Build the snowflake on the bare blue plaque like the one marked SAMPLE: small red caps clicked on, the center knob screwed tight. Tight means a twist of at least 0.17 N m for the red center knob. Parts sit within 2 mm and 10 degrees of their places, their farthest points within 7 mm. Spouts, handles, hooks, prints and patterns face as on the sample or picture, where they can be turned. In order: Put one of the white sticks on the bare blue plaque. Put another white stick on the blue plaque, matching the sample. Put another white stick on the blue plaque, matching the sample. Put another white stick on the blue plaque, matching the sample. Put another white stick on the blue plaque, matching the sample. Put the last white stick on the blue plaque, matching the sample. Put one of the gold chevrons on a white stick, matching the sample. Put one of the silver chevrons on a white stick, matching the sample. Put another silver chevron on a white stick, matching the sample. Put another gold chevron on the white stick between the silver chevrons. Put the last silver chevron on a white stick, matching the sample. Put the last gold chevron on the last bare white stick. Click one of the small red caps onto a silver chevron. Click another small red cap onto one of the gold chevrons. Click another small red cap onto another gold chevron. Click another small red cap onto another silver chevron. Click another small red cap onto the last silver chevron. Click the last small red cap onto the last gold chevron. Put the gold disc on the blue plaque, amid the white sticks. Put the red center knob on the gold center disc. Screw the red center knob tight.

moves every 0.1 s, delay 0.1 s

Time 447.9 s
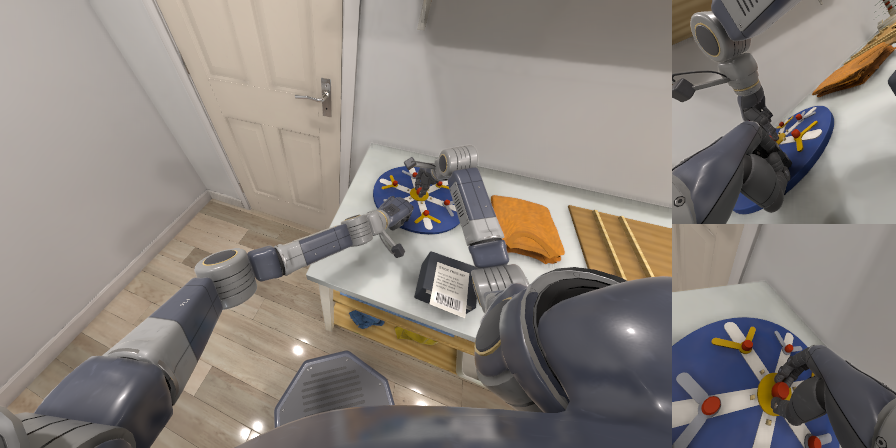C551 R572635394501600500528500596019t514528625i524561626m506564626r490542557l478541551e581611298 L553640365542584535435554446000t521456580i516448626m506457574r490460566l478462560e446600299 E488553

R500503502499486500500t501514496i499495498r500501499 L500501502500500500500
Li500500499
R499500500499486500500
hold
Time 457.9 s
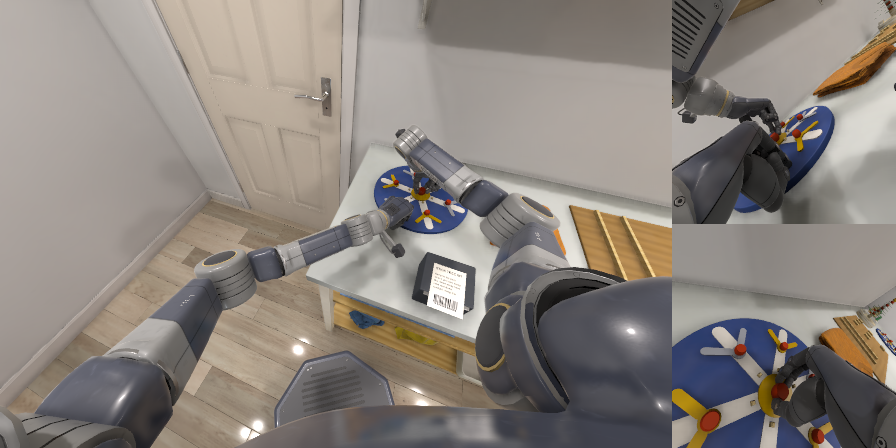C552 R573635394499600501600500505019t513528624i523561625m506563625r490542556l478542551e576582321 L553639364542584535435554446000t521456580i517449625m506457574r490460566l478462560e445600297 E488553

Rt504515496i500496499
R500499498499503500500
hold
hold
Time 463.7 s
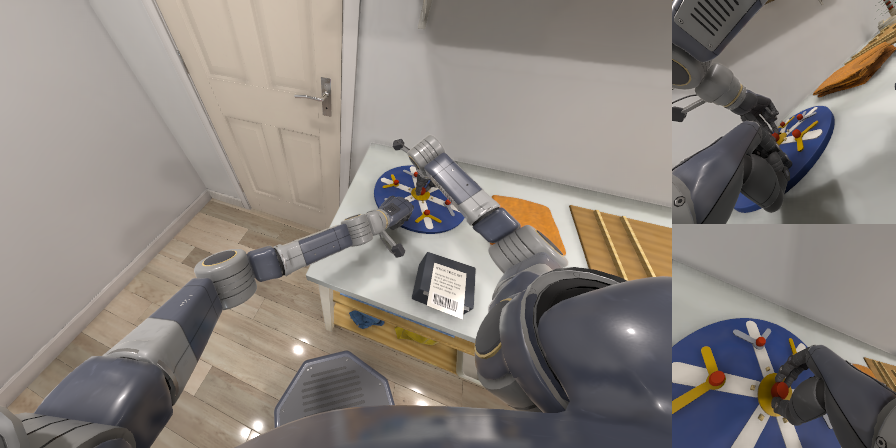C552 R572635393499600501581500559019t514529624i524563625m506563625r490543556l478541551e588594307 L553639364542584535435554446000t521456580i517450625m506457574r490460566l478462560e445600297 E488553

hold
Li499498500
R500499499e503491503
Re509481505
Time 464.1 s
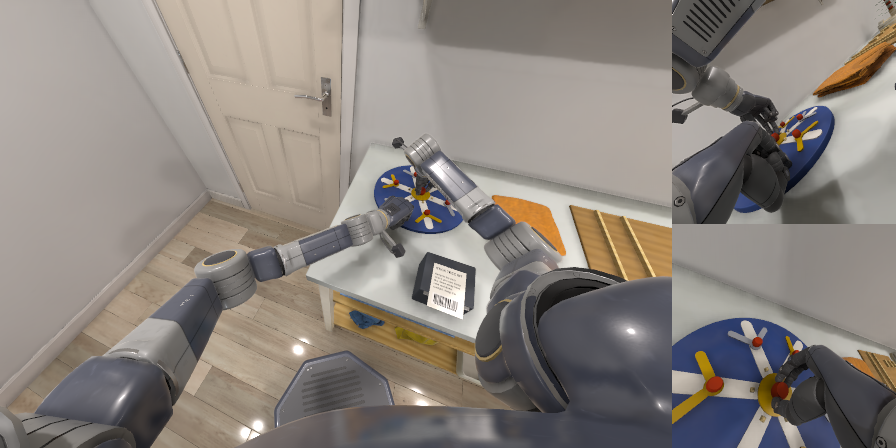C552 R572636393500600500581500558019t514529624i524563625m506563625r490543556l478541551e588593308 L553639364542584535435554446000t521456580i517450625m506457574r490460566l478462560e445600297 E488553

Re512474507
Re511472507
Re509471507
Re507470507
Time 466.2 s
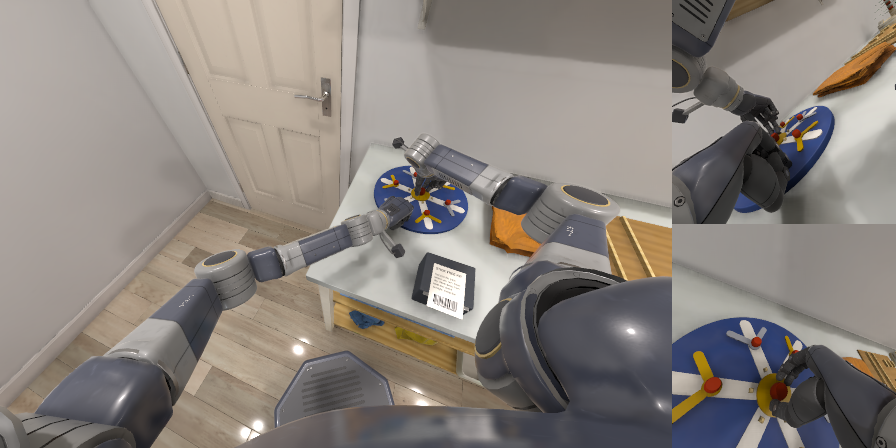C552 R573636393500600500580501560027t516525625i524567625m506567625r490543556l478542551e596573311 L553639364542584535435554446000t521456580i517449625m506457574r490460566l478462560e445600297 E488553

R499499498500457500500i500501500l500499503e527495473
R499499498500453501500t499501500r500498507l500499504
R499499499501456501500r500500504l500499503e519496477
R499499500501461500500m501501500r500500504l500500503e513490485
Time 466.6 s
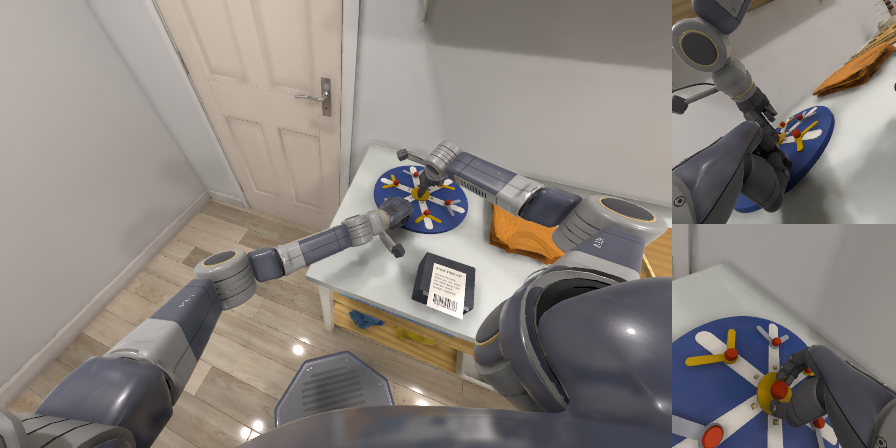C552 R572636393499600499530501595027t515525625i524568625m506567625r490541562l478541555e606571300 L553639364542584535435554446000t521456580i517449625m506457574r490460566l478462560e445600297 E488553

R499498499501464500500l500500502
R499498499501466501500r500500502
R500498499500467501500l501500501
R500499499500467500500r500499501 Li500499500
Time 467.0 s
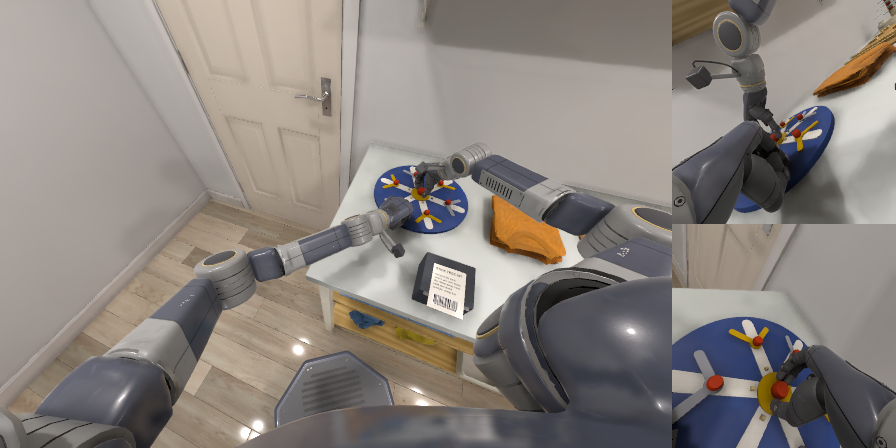C552 R572636393499600499478501598027t515526625i524568625m507568625r490541565l478540557e608571296 L553639364542584535435554446000t521456580i517449625m506457574r490460566l478462560e445600297 E488553

R498499499501465500500r500499501
R498500499501462500500l500499501e486513514
R499499499500460499500
R499499498500457499500
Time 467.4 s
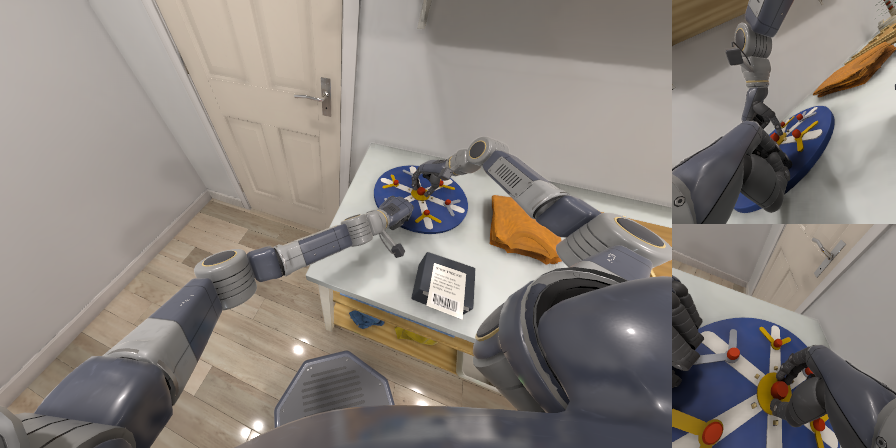C552 R572636393500600499431501573027t515526625i524568625m507568625r490540566l478540559e603577302 L553639364542584535435554446000t521456580i517450625m506457574r490460566l478462560e445600297 E488553

R498499498501464500500l501500501
R499499499501481500500
Li499498500
hold
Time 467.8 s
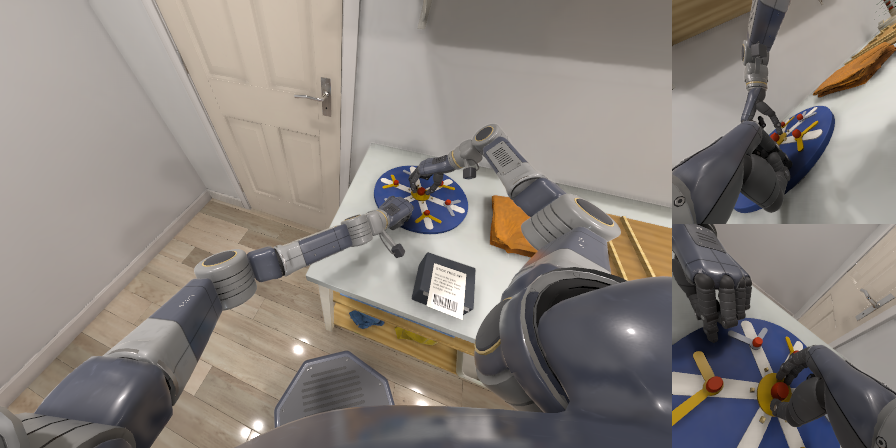C552 R572636393500600500408500539027t515526625i524568625m507568625r490540566l479539559e596576309 L553639364542584535435554446000t521456580i517450625m506457574r490460566l478462560e445600297 E488553

R500499498
R499499499500500500500t500506500i500496500m500495500
R499499499
Rt500506500i500496500m500495500
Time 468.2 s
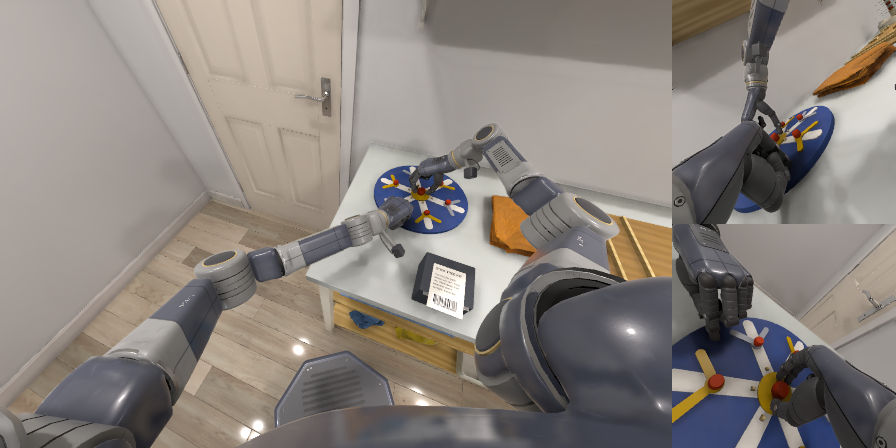C552 R572636393500600500408500539023t515528625i524566625m507566626r490540566l479540559e596576310 L553639364542584535435554446000t521456580i517450625m506457574r490460566l478462560e445600297 E488553

Rt500501499i500496500m500500499
Ri500495500
Rt501510497i499498499m499495498
Rt501518495i499496498m499491497r500500497l500500497
Rt502519495i499495498
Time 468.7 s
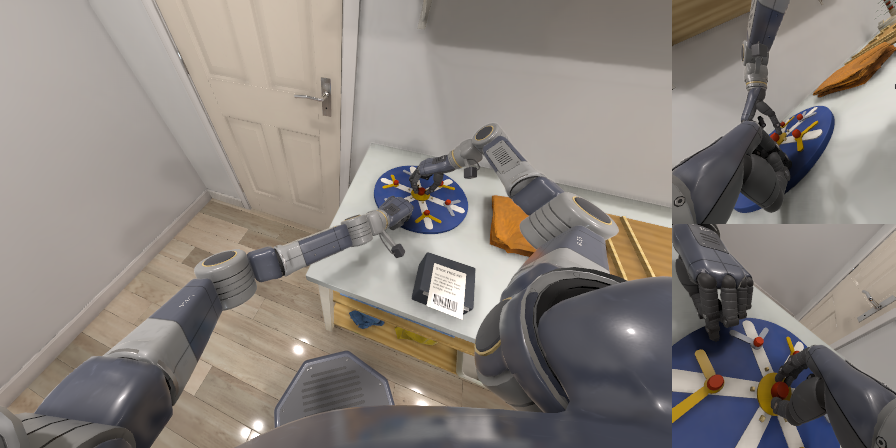C552 R572636393500600500408500539019t515529624i524563625m506565625r490540565l479540559e596576310 L553639364542584535435554446000t521456580i517450625m506457574r490460566l478462560e445600297 E488553

R500499499500509500500t501517496m500492498r500500497
R500499499500527499500i499494498r500500497l501500498e521501478
R500499499500540499500m500491497l501501498 Li499498500
R500499499500540500500t501518495i498493498r500500497l501501498
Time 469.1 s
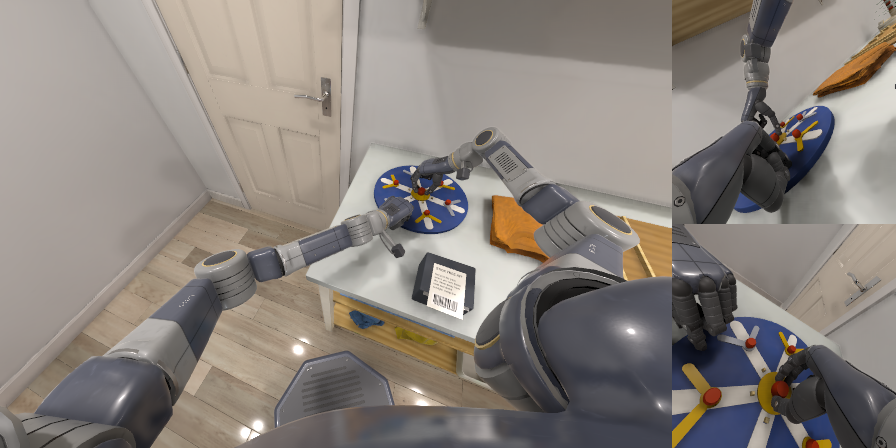C552 R573635393501600499427501568019t515531625i524564625m507565626r490540561l479540555e603576302 L553639364542584535435554446000t521456580i517449625m506457574r490460566l478462560e445600297 E488553

R500500500500537501500t501519494i498491498m499489496r500500497l500500498e515488483
R500500500500535500500t501521492i498490497m499488495l500500498
R500499500501523500500r500501498l500500498
R500499500501509501500t501521493r500501498l500501498
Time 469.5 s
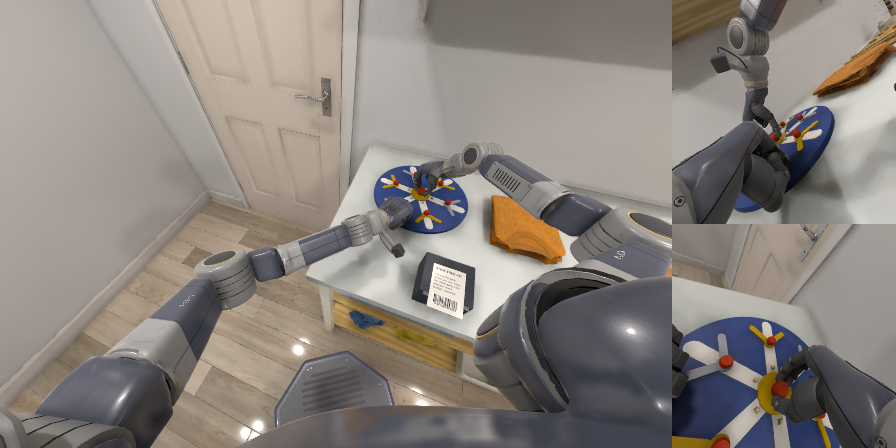C552 R572636393500600499465501594018t515531625i524563625m506564625r490540558l479540553e608571297 L553639364542584535435554446000t521456580i517449625m506457574r490460566l478462560e445600297 E488553

R500499500
hold
R500499500500501500500r499501499l500501499
R500499499499512500500e499502501
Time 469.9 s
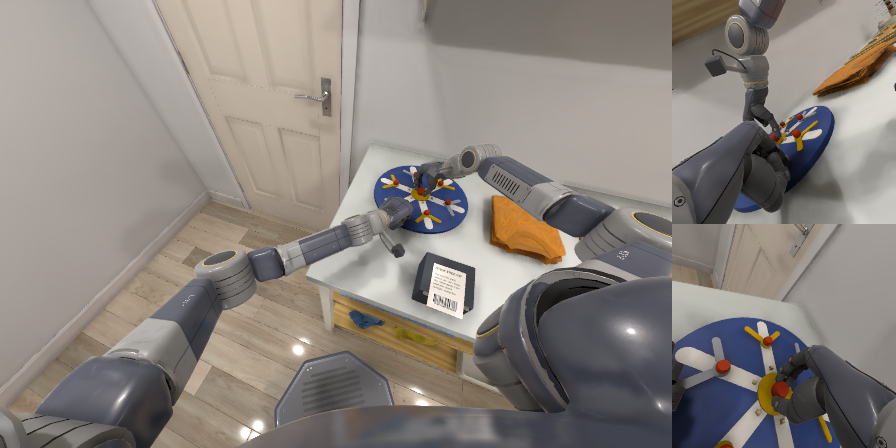C552 R572636393500600500467500594018t515530625i524563625m506564625r490541557l478541551e609571296 L553639364542584535435554446000t521456580i517449625m506457574r490460566l478462560e445600297 E488553

R500500499499525500500e498510499
R500500500500533500500r500502499e494520501 Li500498500
R500500500500540500500e486531506
R501499500500547499500e476538513
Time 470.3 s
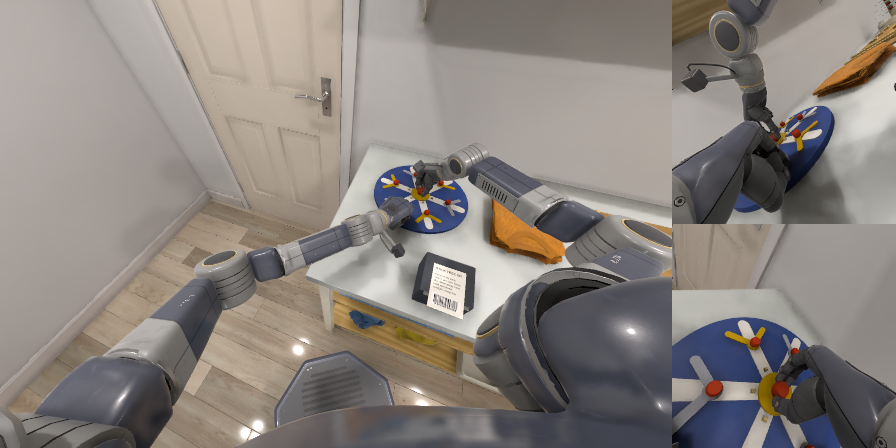C552 R572636393499600499512501599018t514531625i524563625m506564625r490543556l478542551e606579297 L553639364542584535435554446000t521456580i517449625m506457574r490460566l478462560e445600297 E488553

R501499500500540499500
R501499500500521499500
Li499499500
R502499499t506522493i499493498
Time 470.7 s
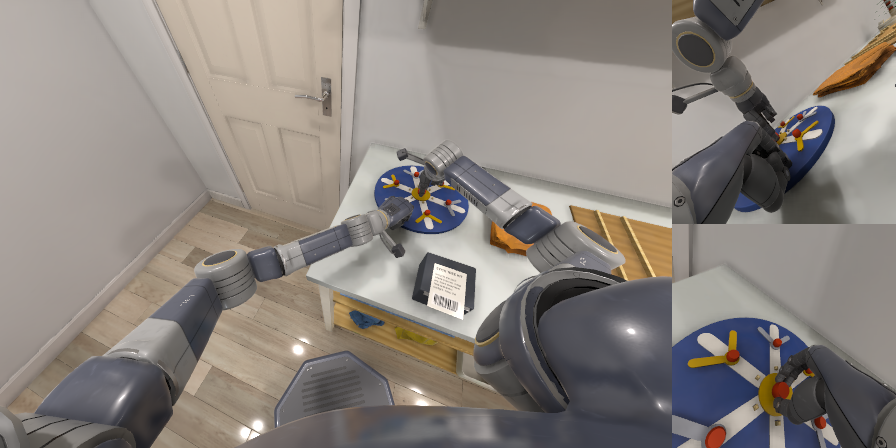C552 R572636393500600500547501588018t511530624i524562625m506564625r490543556l478542551e600585301 L553639364542584535435554446000t521456580i517449625m506457574r490460566l478462560e446600297 E488553

hold
hold
R501499500500523500500t507524492i498492497m500488495
R502499500500542500500i498491497m500487495
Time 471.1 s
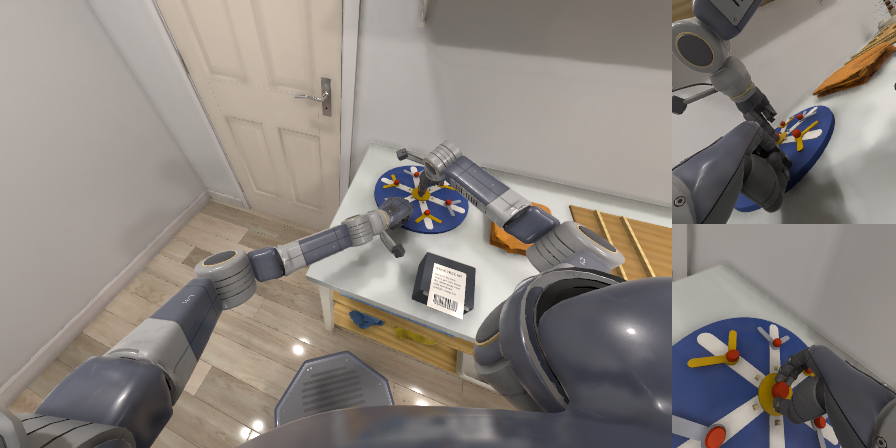C552 R572636393499600499558501581018t512530625i524562625m506564625r490543556l478542551e598586303 L553639364542584535435554446000t521456580i517449625m506457574r490460566l478462560e445600297 E488553

R500499500501532500500
Rt508525491
hold
Rt511525491
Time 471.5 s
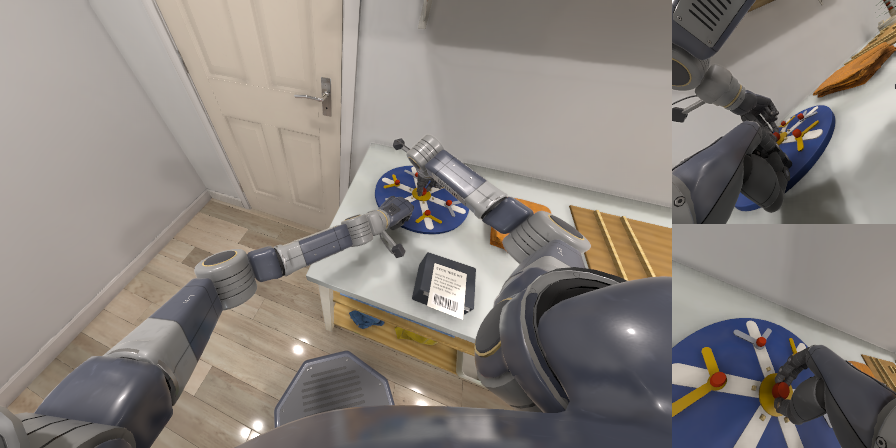C552 R573636393499600500578500562017t510531624i524561625m507565625r490543556l478542551e593586308 L553639364542584535435554446000t521456580i517449625m506457574r490460566l478462560e445600297 E488553

Rt508519494i498494498m499490496
Rt503506499i499498500m499496499
Rt500499500i500501500m500501500
Rt500498500i500502500m500502500
Rt500498500i500504500m501503500
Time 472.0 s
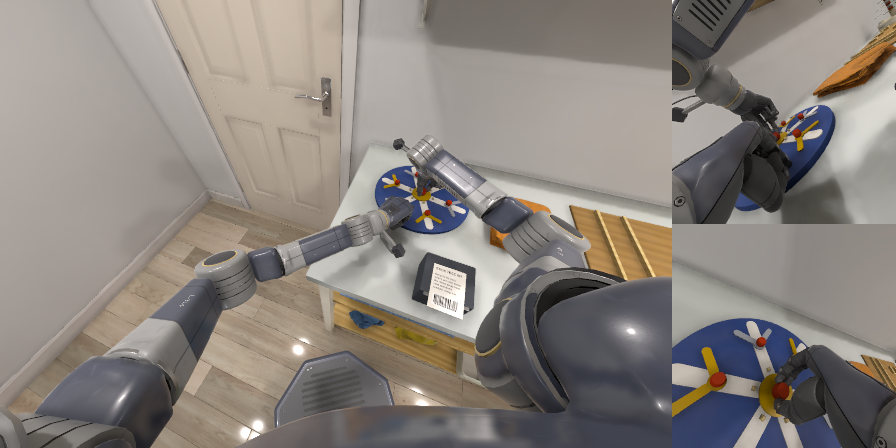C552 R573636393499600500578500562020t510528625i524562625m507566626r490543556l478542551e593586308 L553639364542584535435554446000t521456580i517449625m506457574r490460566l478462560e445600297 E488553

Rt501497500i500504500m500504500
Ri500503500m500502500
Rt501498500i500501500
R498499499500496500500t502499500i500501500r500499502l500499501
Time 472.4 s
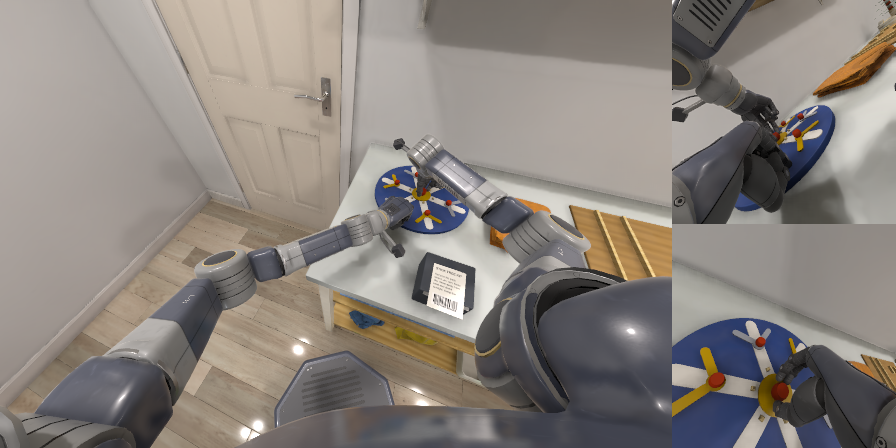C552 R573636393499600500578500562027t511525625i524566625m507569626r490543556l478542551e593586308 L553639364542584535435554446000t521456580i517449625m506457574r490460566l478462560e445600297 E488553

R498499499499477500500t503500500m499499500r500498506l501498505e514498487
R499500499499457500500t503501500r500499504l500498504e526496475
R500499498501451500500i500501501r500499506l501498506
R499499498501452500500r500499505e522492476
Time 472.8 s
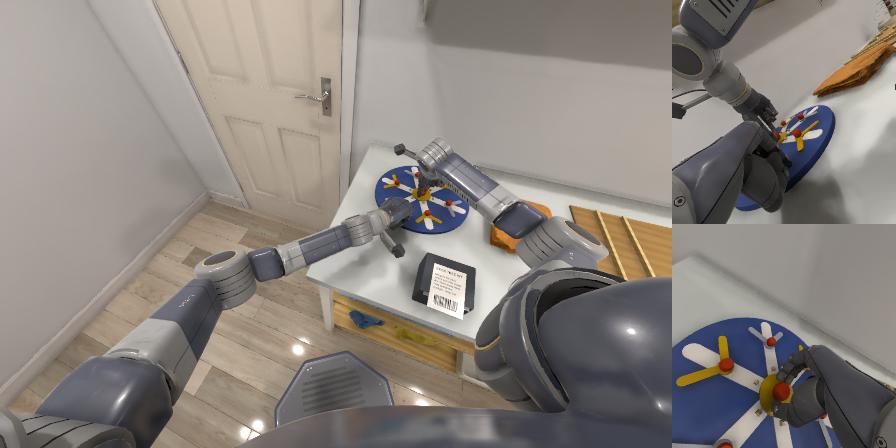C552 R573636393499600499546501589027t514525625i524567625m506568626r490541560l478540555e601585299 L553639364542584535435554446000t521456580i517449625m506457574r490460566l478462560e445600297 E488553

R499499499501465500500t501500500r500499505l501500504 Li500500499
R500498500501484500500r500500502l500500502
Rr500500501
hold
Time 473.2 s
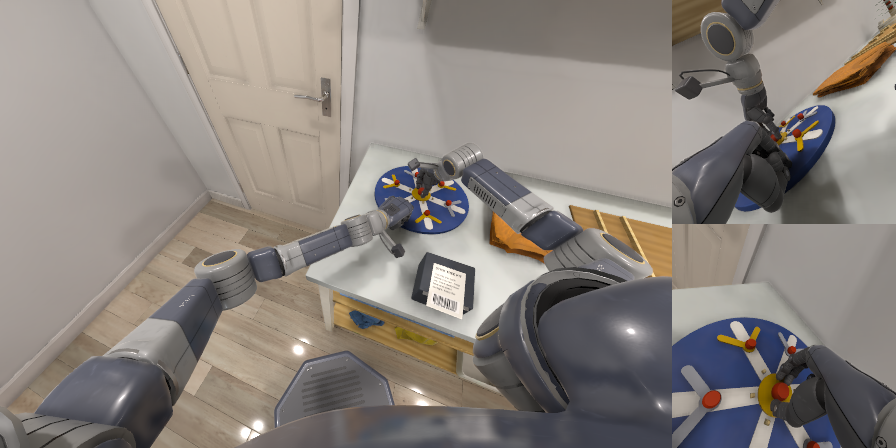C552 R572636393500600499507501600028t515525625i524568626m506568626r490540566l479539559e605583296 L553639364542584535435554446000t521456580i517450625m506457574r490460566l478462560e445600297 E488553

Li500499500
R500499499
R501499499
R502499499
hold
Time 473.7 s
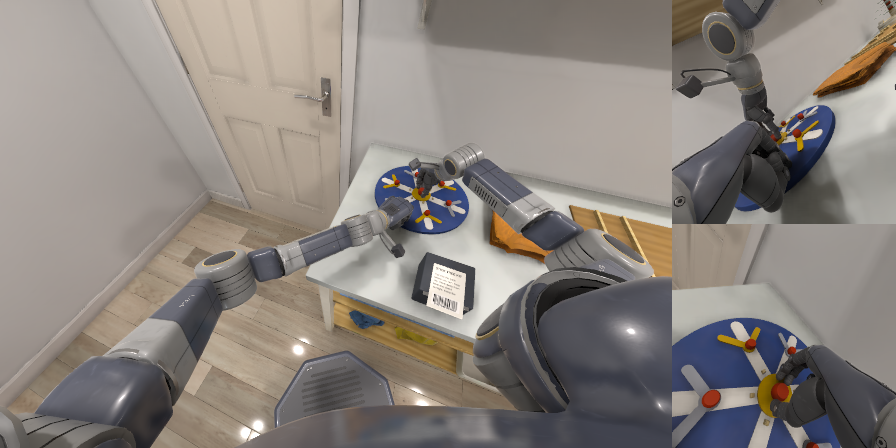C552 R573636393500600500508500600028t515525625i524568626m506568626r490540566l479539560e605583295 L553639364542584535435554446000t521456580i517450625m506457574r490460566l478462560e445600297 E488553

hold
Rt500502500i500498500m500499500
Rt500506500i500493500m500494500
Rt500506500
Rt500501500i500493500m500494500
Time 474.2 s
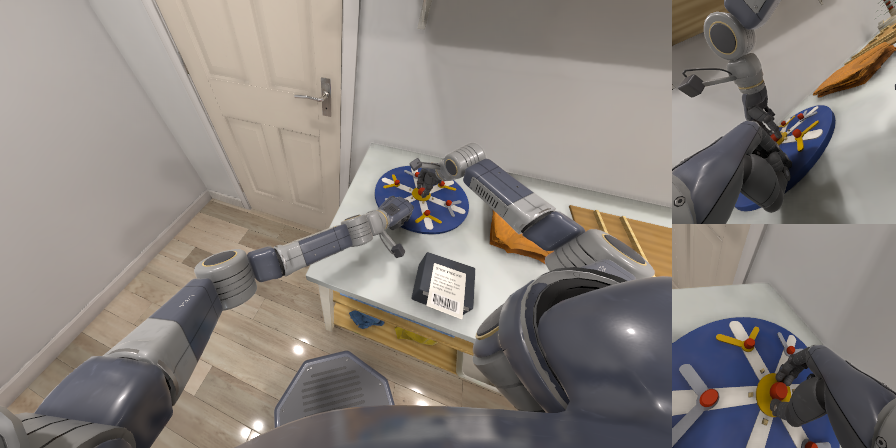C552 R573636393500600499508501600022t515527625i524564626m506565626r490540566l479539560e605583295 L553639364542584535435554446000t521456580i517450625m506457574r490460566l478462560e445600297 E488553

Rt500500499i499498499m500494499
Rt500505499i499496499m500499499
Rt501518495i498492497m500495497r500500499l500500499 Li499499500
Rt503528491i498487496m499491496r500500497l501500497
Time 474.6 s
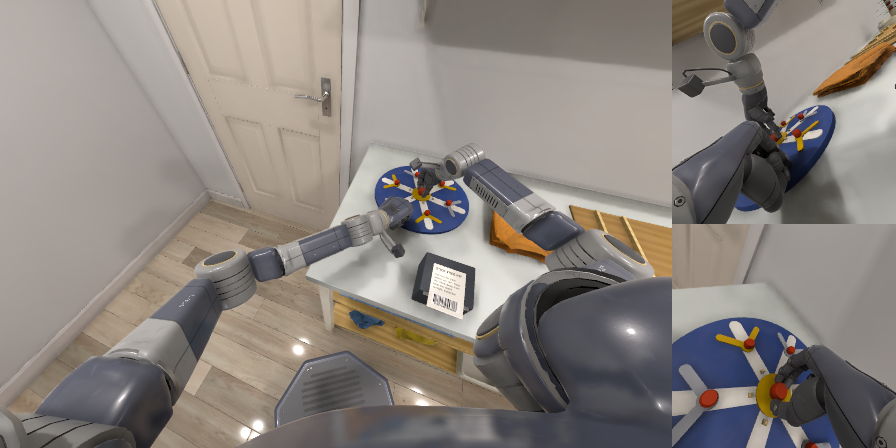C552 R573636393500600500508500600020t515526625i524562626m506561625r490540566l479539560e605583295 L553639364542584535435554446000t521456580i517450625m506457574r490460566l478462560e445600297 E488553

Rt502525492
R499499499500512500500r500500497l501501497e497498506
R500499499500530500500r500500497l501501497
R500499500500541500500m500491496r500500497
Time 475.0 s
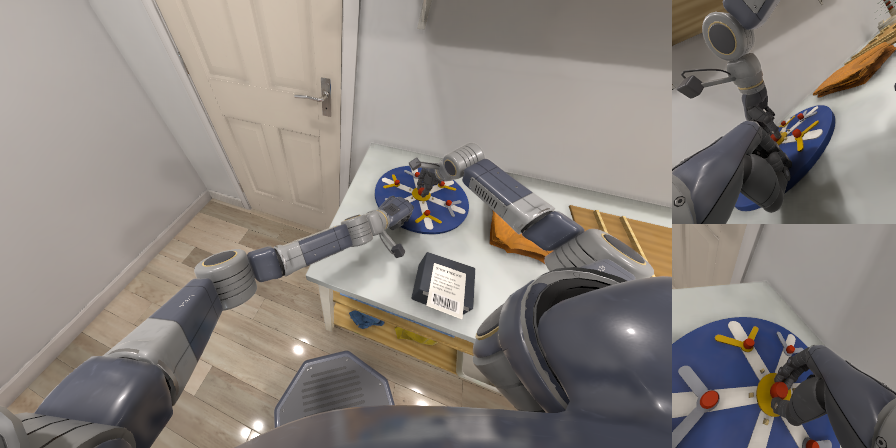C552 R573636393500600499520501598017t513529624i524561626m505561625r490540562l479539556e603583298 L553639364542584535435554446000t521456580i517450625m506457574r490460566l478462560e445600297 E488553

R501499500500545500500t507525492m500490495r500500497l500500498e478501527
R501499499500546500500t511528490i497488495m500487494r500501497l500500498
R501499499500545499500t513530489i497487495m500486494l500500498
R500498499500534499500t515532488i497487495m499485493r500501498l500501498e474497525
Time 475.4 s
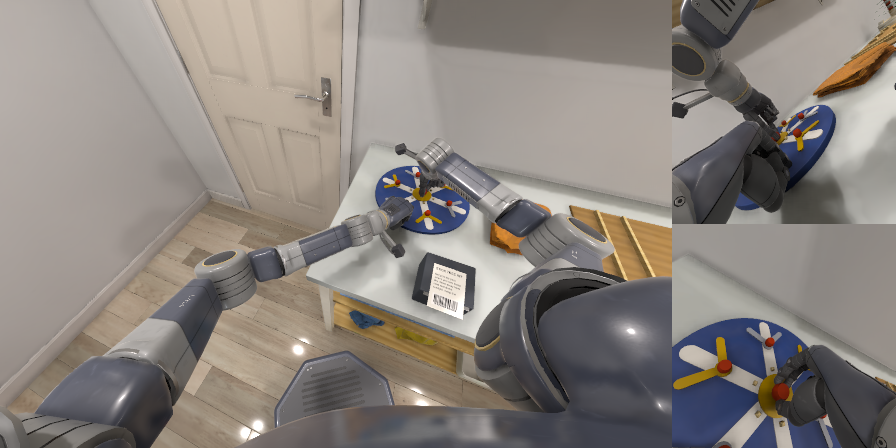C552 R573636393499600500576501565016t506529624i524559625m507562625r490541558l479540553e593584309 L553639364542584535435554446000t521456580i517449625m506457574r490460566l478462560e445600297 E488553

R499498498500516500500t517532488
Rt519532488m498484492r499501499
Rt520532488r499501499l500501499
Rt521532487i496487494
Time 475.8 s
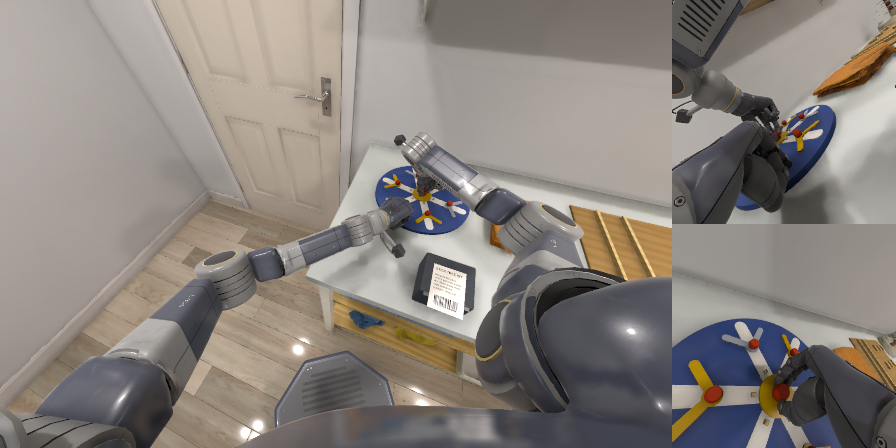C552 R573636393499600500588500547015t505530624i525558625m507562625r490542557l479541551e590584311 L553639364542584535435554446000t521456580i517450625m506457574r490460566l478462560e445600297 E488553

hold
Rt522532487r500501499
hold
R499497500t523532486i497485494
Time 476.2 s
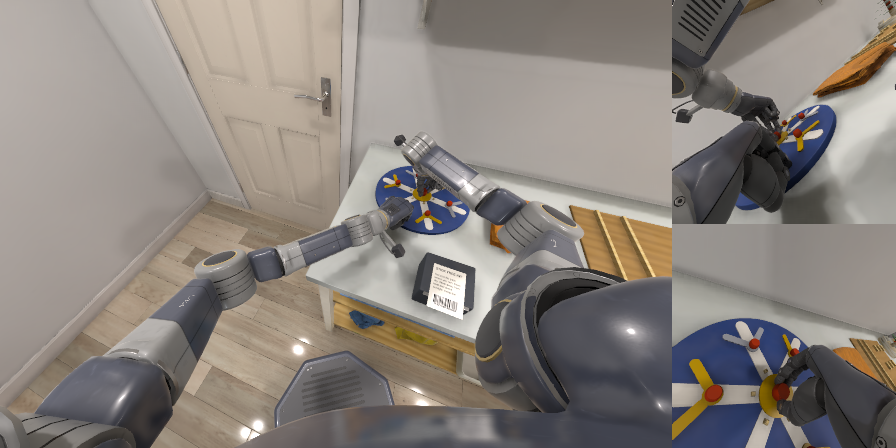C552 R573636393499600500588500547016t506530624i524559625m506563625r490542556l478542551e590584311 L553639364542584535435554446000t521456580i517450625m506457574r490460566l478462560e445600297 E488553

hold
hold
Rt515524492i498489496m499488495
Rt505507499i499497499m500496499
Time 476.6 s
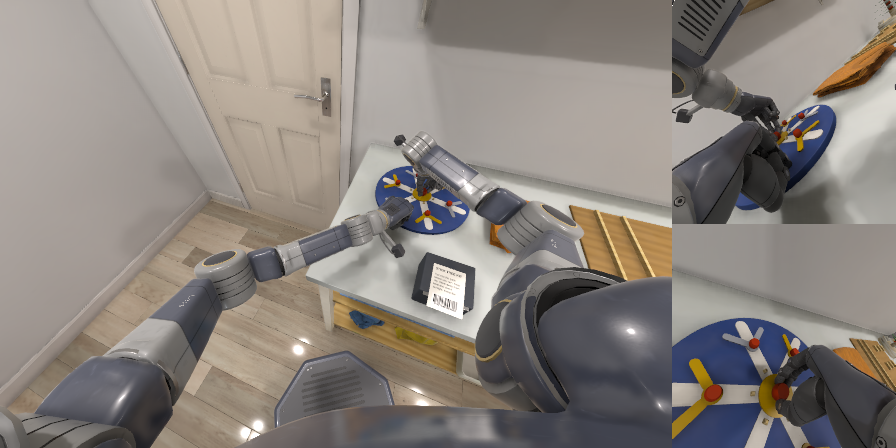C552 R573636393499600500588501547017t507529624i524560625m506562625r490543556l478542551e590584312 L553639364542584535435554446000t521456580i517450625m506457574r490460566l478462560e445600297 E488553

Rt500499500i500501500m500501500
Rt501498500i500502500m500502500
Rt502497500i500504500m500503500
Rt503496500i500505500m500504500r500500501
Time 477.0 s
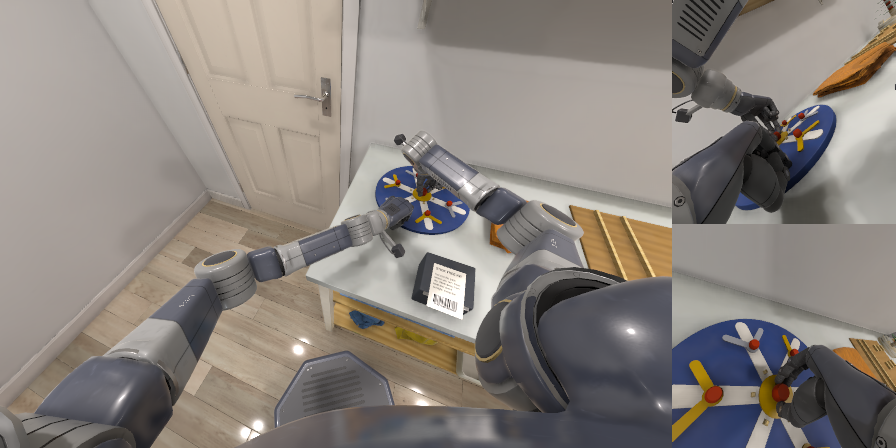C552 R573635393499600500588500547022t506526624i524562625m506565626r490543556l478542551e590583312 L553639364542584535435554446000t521456580i517450625m506457574r490460566l478462560e445600297 E488553

Rt506495500i500507500m500506499r500497503l500499501
Rt506498500m500503499r500498506l500498505
Rm500501500r500499504l500499504
Rt503502500r500500503l501499506
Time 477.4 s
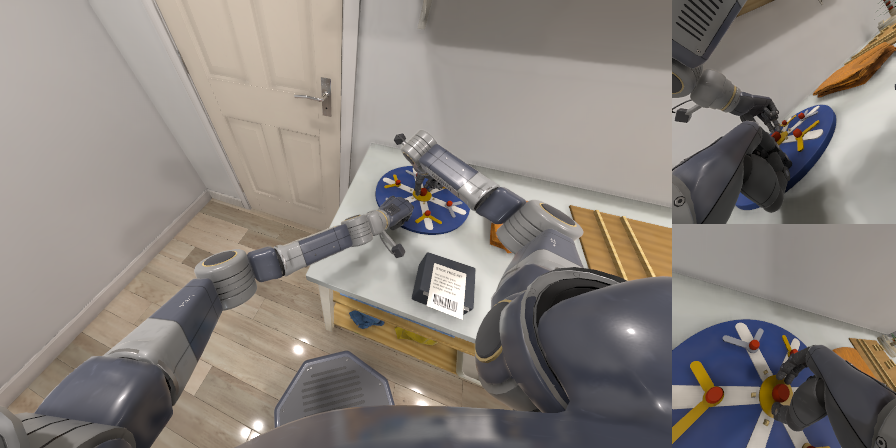C552 R573635393499600500588501547032t513523624i524569625m506570625r490540561l478540555e590583312 L553639364542584535435554446000t521456580i517450625m506457574r490460566l478462560e445600297 E488553

Rr500500502
Rr500500502l501499504 Li499498500
Rr500500502l500500502
Rr500500502
Rr500500502
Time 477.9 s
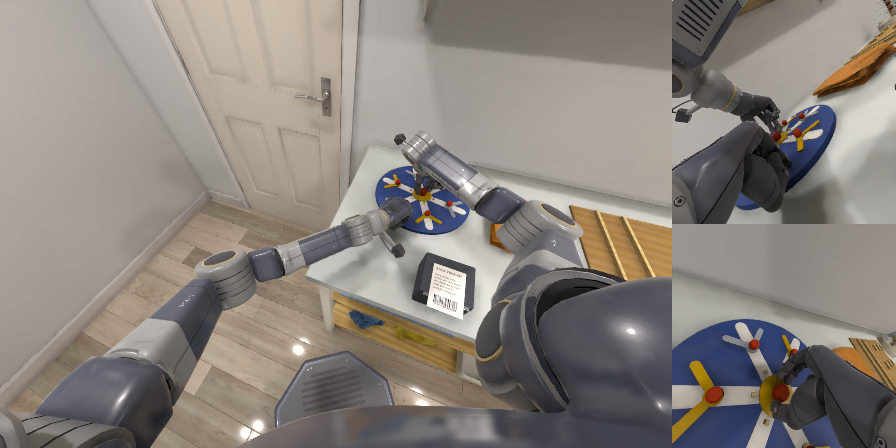C552 R573635393499600500588501547030t514524624i524569625m506569625r490540564l478539560e590583312 L553639364542584535435554446000t521456580i517449625m506457574r490460566l478462560e445600297 E488553

Rr500500502
hold
R500500499
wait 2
Rt501499501i500502500m500501500 Li500499500
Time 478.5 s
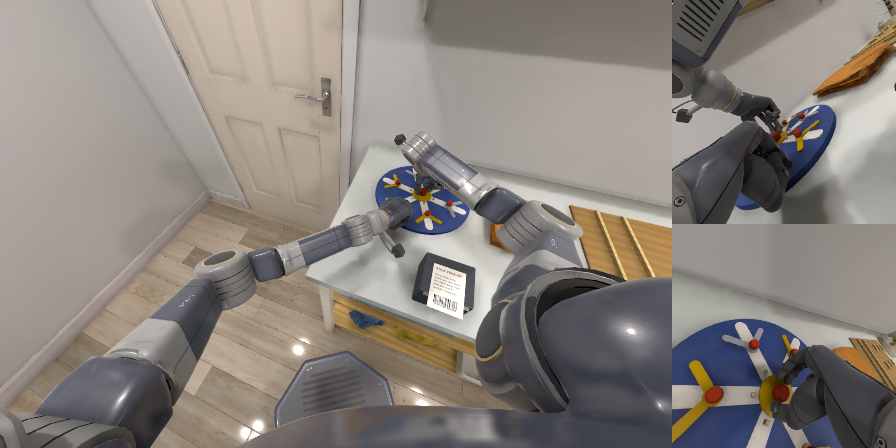C552 R574636393499600500588501547033t515523625i524571625m506571625r490540566l478539560e590584312 L553639364542584535435554446000t521456580i517449625m506457574r490460566l478462560e445600297 E488553

Rt501497501i500503500m500503500
hold
Rt500498500
hold
R499498498 L499500498
R499495498 L498497498
R500490499 L498490498
R499485499 L497482497
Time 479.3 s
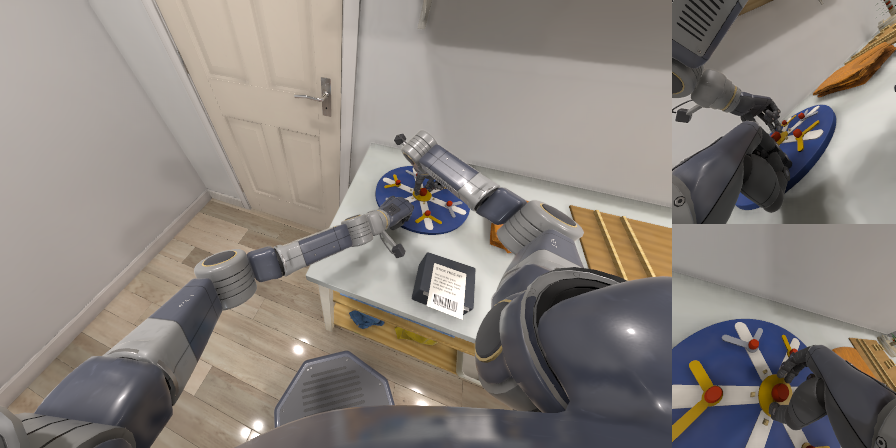C552 R573634393499600500588501547036t515521625i524572625m506572625r490540566l478539560e590583312 L553639363542584534435554446000t521456580i517451625m506457574r490460566l478462560e444599298 E488553

R500482498500498500500 L495475493i500499500
R503481497500495500500 L491471487i500499500
R507482495500491500500 L487469480i500499500
R510484494500487500500 L482469473i500499500
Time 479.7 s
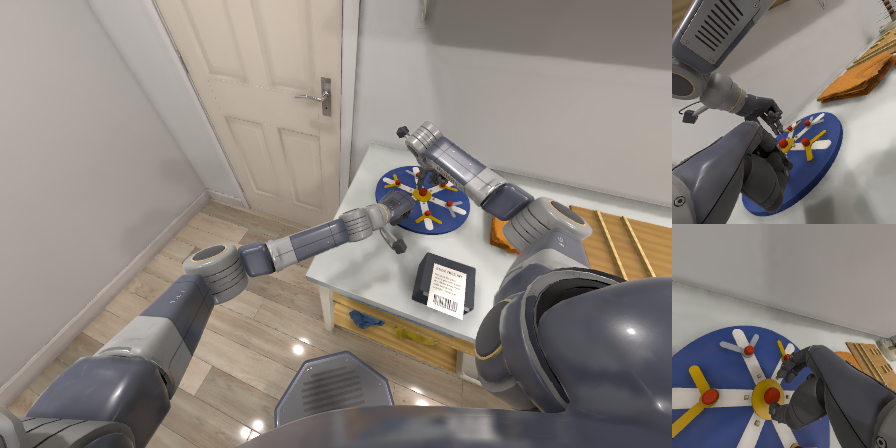C552 R575627393499600500586501551036t515521625i524572625m506572625r490540566l478539560e594580310 L550628360542584535435554446000t521456580i518453624m506457574r490460566l478462560e437598298 E488553

R512486493500484500500e520493484 L479471470i500499500e472498497
R513487493500482500500 L479474471i500499500
R514487493500481500500 L484480477i500499500
R514488493500481500500 L490487484
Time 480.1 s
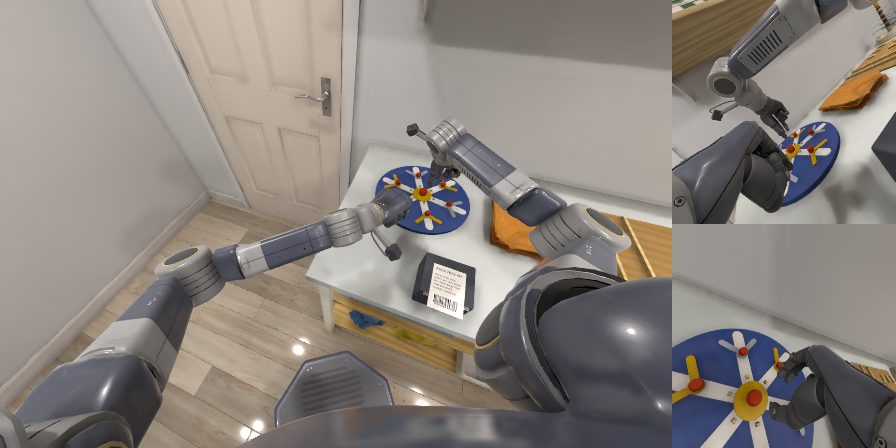C552 R580621390499600500571501571036t515521625i524572625m506572625r490540566l478539560e603578302 L542616348542584535435554446000t521456580i518455624m506457574r490460566l478462560e427598297 E488553

R514488493500481500500 L494493491i500499500
R514488493500481500500e516495478
R514487493501481500500
R514487492500481500500 Li499500500
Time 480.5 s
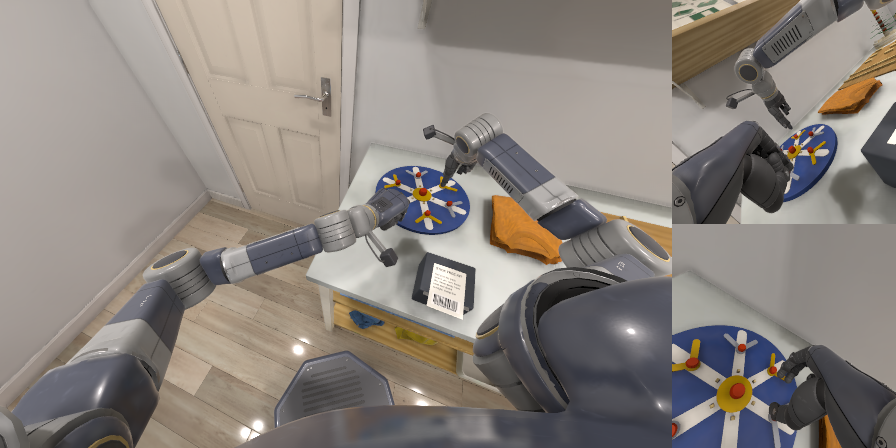C552 R587617388500600499547501588036t515521625i524572625m506572625r490540566l478539560e609576292 L540614345542584535435554446000t521456580i518455624m506457574r490460566l478462560e425598296 E488553

R513487492500481500500
R513487493500481500500 Li500498501
R513488494500482500500 Li500498501
R512490494500484500500e505496491 Li500498501
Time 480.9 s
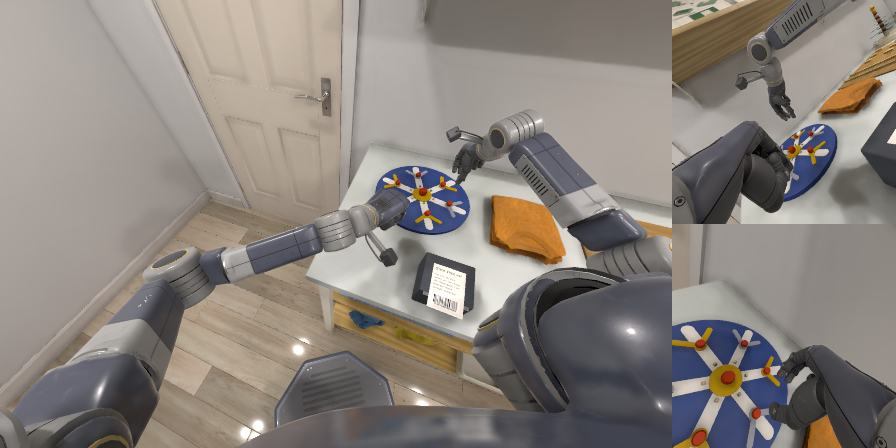C552 R593611385500600499521501598036t515521625i524572625m506572625r490540566l478539560e613576286 L540614345542584534435554446000t521456580i518454624m506457574r490460566l478462560e425598296 E488553

R509492495501488500500e504496493
R505494496501492500500
R502497497500496500500
hold
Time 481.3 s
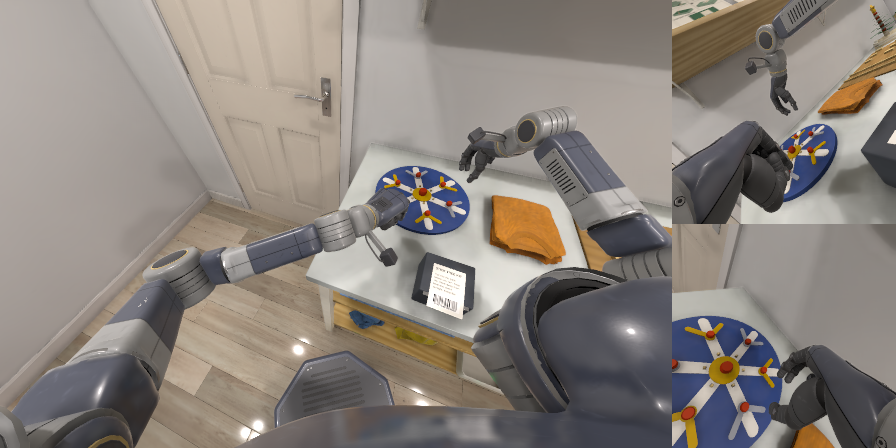C552 R596609384500600500505500600036t515521625i524572625m506572625r490540566l478539560e614575283 L540614345542584534435554446000t521456580i518452624m506457574r490460566l478462560e425598296 E488553

R499499499
hold
hold
hold
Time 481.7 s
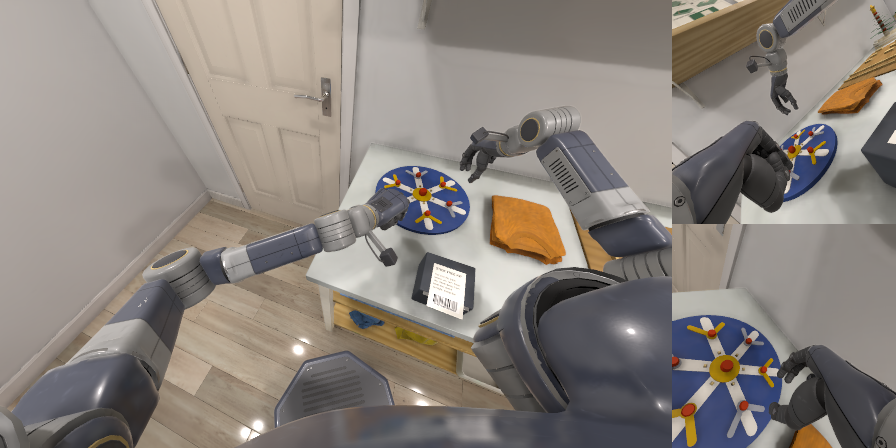C552 R596609383500600500504500600036t515521625i524572625m506572625r490540566l478539560e614575283 L540614345542584534435554446000t521456580i518452624m506457574r490460566l478462560e425598296 E488553

hold
L500499499
hold
hold
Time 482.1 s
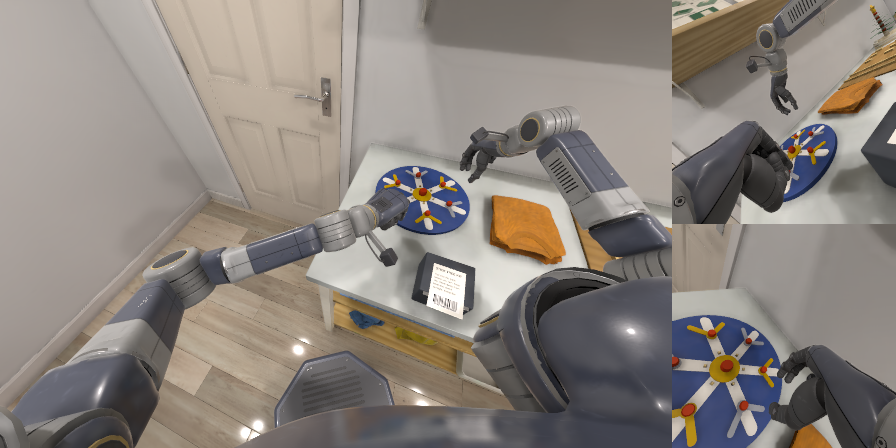C552 R596609383500600500504500600036t515521625i524572625m506572625r490540566l478539560e614575283 L540614345542584534435554446000t521456580i518452624m506457574r490460566l478462560e425598296 E488553

done
